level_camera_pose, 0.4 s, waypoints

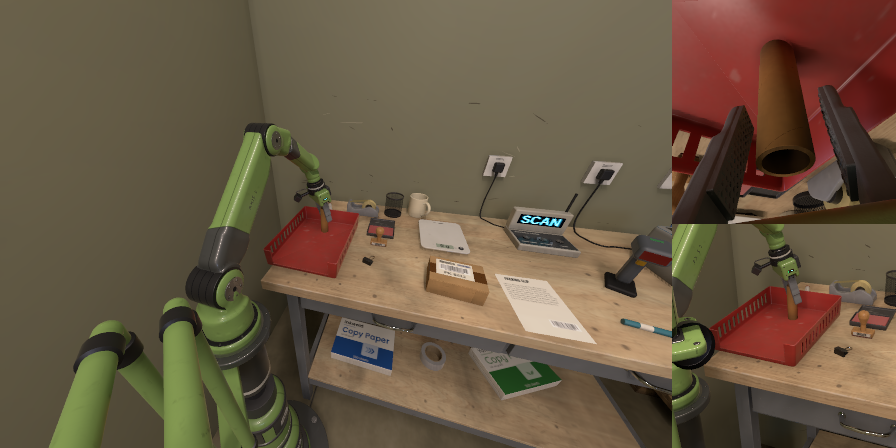R -41 443 809, 22 97 13, -50 0 87, 50. Camera 511, 0 51 86, 100 0 0
R490611452522597513450500587050

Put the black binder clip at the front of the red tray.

R488594449521597513448500585050
